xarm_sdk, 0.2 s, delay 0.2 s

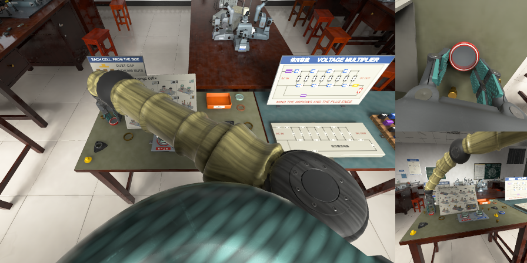R 988 -79 5, -1 0 -100, 61 79 0, 55. Base. Head -38 54. Camera 108 -46 833, 47 -36 -81, -62 -79 0
arm.set_servo_cartesian([987.9, -78.9, 5.4, -179.8, -0.3, 142.3])
arm.set_gripper_position(414)
base.move(0.0, 0.0, 0.0)
head.move(-38.0, 53.7)

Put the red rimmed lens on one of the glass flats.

arm.set_servo_cartesian([988.5, -78.6, 67.2, -179.9, -0.3, 142.3])
arm.set_gripper_position(351)
